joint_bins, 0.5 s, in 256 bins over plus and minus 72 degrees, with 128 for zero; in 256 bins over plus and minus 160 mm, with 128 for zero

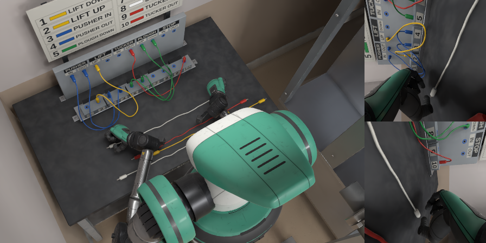R joints -11 14 -14 119 -36 -75 5, 399 -303 27, 0 -67 -74, 100 0 0, 9, tips 17 30 106, 17 64 108, 6 44 74, -10 40 66, -22 39 60. L joints 2 22 -37 115 -33 -86 17, 414 208 27, 9 66 -75, -99 12 0, 10, tips 18 -29 106, 18 -65 107, 6 -43 74, -10 -41 66, -21 -39 60. Torso joints 359. Base. Camera -141 326 1492, 31 -26 -91, -51 -86 7

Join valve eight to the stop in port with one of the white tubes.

126 129 128 124 129 135 131 25 128 128 128 128 128 128 128 128 128 128 128 128 128 128 128 128 126 127 121 125 130 134 26 128 128 128 128 128 128 128 128 128 128 128 128 128 128 128 128 128 128 128
